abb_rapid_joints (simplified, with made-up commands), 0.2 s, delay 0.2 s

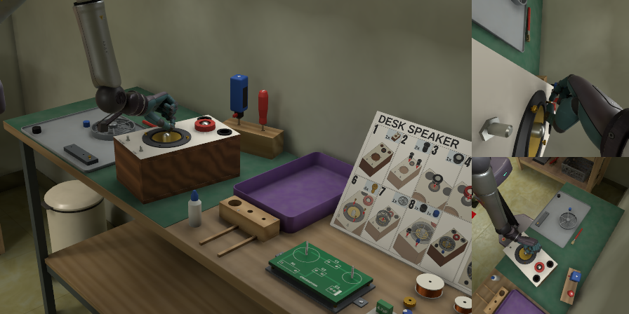R joints 20 62 -12 110 -36 -64 -41, 566 -189 140, 61 -45 -65, 68 71 14, 0, tips 17 36 106, 19 56 107, 7 44 69, -10 41 61, -21 40 55. Torso joints 886. Base. Camera -424 -1495 821, 62 66 -43, 73 -68 1
MoveAbsJ [19.9,62.4,-12.2,110.2,-35.9,-63.6,-40.8], v10, fine, tool0;
g_MoveTo 0.0;
Set_thumb [17.2,36.2,105.7];
Set_index [18.6,56.0,107.4];
Set_middle [6.8,44.0,68.8];
Set_ring [-10.3,41.0,60.7];
Set_little [-21.5,40.4,55.0];
Set_torso [886.0];
Set_base [0.0,0.0,0.0];

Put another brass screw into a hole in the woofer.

MoveAbsJ [20.0,62.9,-12.1,109.9,-35.8,-63.7,-40.9], v10, fine, tool0;
Set_thumb [17.5,37.7,105.2];
Set_index [19.0,54.2,106.3];
Set_middle [6.7,44.0,69.3];
Set_ring [-10.4,41.2,60.4];
Set_little [-21.1,40.4,54.9];
Set_base [-0.1,-0.1,0.0];
